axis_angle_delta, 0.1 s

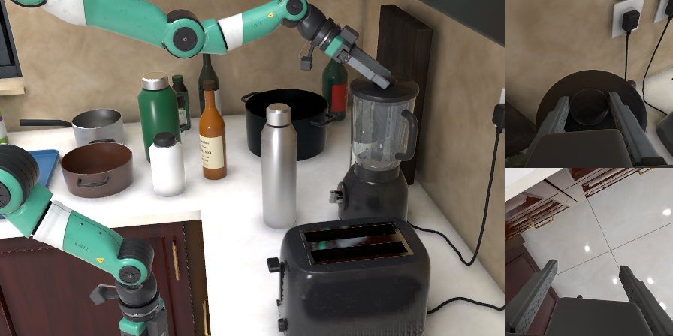R 335 -40 -13, 0 0 -100, 0 -100 0, 80. L 607 537 383, 82 13 -56, 16 -99 0, 51. Base. Camera 825 -617 799, -37 79 -48, 91 41 -3

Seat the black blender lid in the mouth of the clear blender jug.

right position: -0.1 -0.1 0.0
left position: -0.1 -0.1 -0.3; rotation: -0.13 0.99 0.00 1.7; gripper: 4.1
base: 0.0 0.0 0.0
